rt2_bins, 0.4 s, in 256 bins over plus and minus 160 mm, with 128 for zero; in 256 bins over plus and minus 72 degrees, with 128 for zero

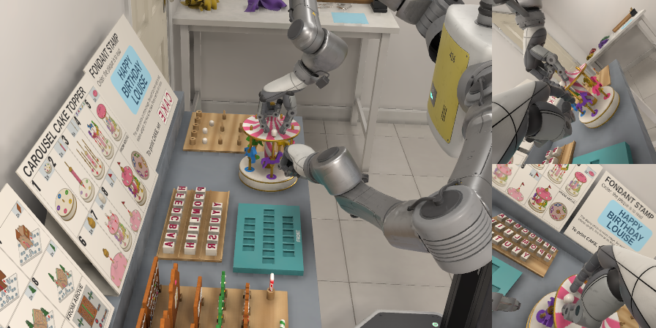R 513 -16 1076, 0 0 -100, 100 -8 0, 10, tips 16 32 134, 16 70 135, 7 46 73, -11 44 68. L 473 118 1009, 30 -34 -89, -28 86 -42, 0, tips 27 -85 102, 31 -119 131, 5 -44 70, -10 -41 63. Base. Camera 560 1314 1768, 1 -86 -51, -100 -3 3

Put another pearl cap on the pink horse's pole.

0 132 102 174 128 128 121 226 128 128 128 128 128 128 127 127 133 128 127 130 128 128 128 128 128 128 255 128 128 128 128 128 128 128 128 128 128 128 128 128 128 128
